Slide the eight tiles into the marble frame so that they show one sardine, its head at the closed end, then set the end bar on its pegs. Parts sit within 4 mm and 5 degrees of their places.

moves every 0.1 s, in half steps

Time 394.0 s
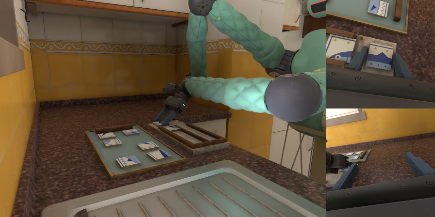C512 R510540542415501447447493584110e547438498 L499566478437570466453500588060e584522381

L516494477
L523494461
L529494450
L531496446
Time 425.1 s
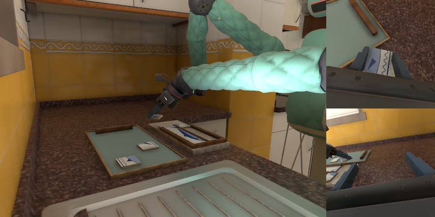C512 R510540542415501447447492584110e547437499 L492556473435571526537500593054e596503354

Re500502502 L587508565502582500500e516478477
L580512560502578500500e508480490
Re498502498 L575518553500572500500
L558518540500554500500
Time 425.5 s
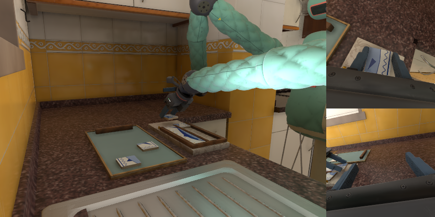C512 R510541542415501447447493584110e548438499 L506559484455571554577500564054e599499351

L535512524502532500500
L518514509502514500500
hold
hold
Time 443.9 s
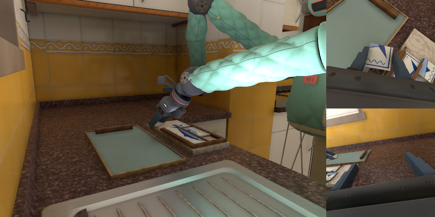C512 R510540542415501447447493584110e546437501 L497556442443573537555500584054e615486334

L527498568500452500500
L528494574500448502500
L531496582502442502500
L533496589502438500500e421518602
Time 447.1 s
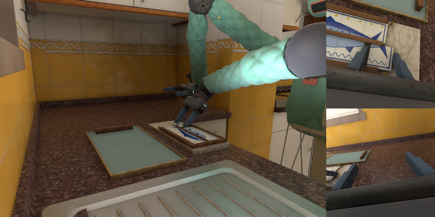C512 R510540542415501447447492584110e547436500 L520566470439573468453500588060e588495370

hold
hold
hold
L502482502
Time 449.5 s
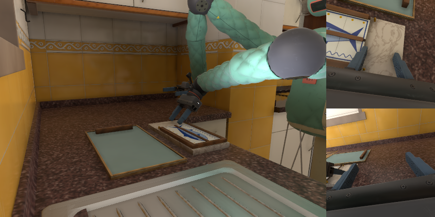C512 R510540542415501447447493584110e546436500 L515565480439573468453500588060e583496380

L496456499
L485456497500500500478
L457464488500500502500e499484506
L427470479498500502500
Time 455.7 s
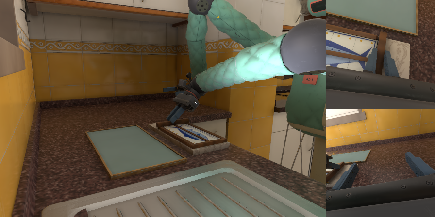C512 R510540542415501447447493584110e546436500 L509562469436569466453500588017e586493373

L502508500
L502508500
hold
hold
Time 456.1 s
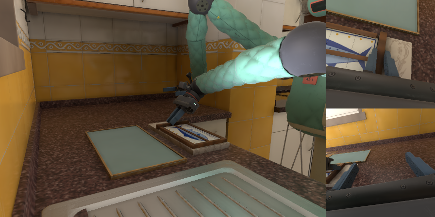C512 R510540542415501447447493584110e546436500 L509564469435568466453500588017e586495373

L504500499500500498515
L504498499500500498516
L504492499
L506480499500500502506
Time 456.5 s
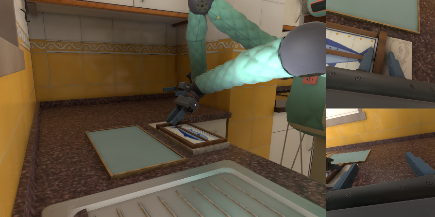C512 R510540542415501447447493584110e546436500 L509564469436569466453501588033e586494373

L515460495
L526442489500500500506
L538428475
L548422465500500500506e528458454
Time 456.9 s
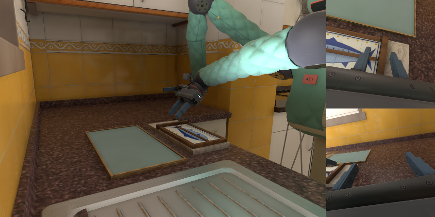C512 R510540542415501447447493584110e546436500 L514553467436569466453500589045e589489369

L548424461e530458454
L542432466e527466460
L528454476e518482474
L514474487e510494486
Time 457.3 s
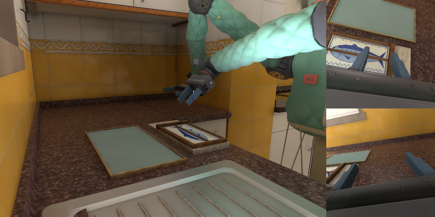C512 R510540542415501447447492584110e546436500 L522541460435568466454500589051e595480361

L505488495e503500495
hold
hold
hold
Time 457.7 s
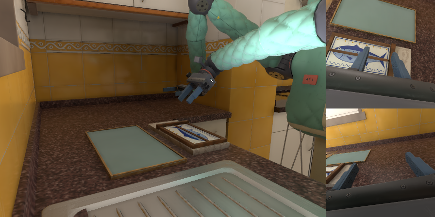C512 R510540542415501447447493584110e546436500 L522539459436568466454500589051e595479360

hold
hold
hold
hold
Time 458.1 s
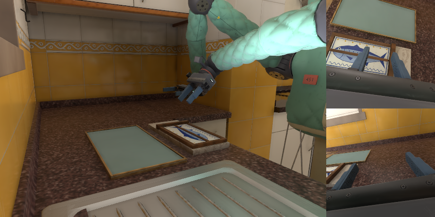C512 R510540542415501447447493584110e546436500 L522539459436568466453500589051e595479360

hold
hold
hold
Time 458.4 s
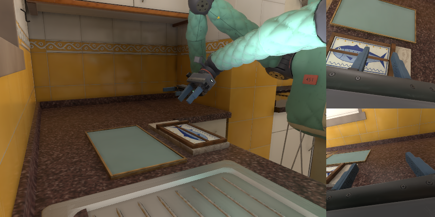C512 R510540542415501447447493584110e546436500 L522539459436568466453500589051e595479360

L504496499
done
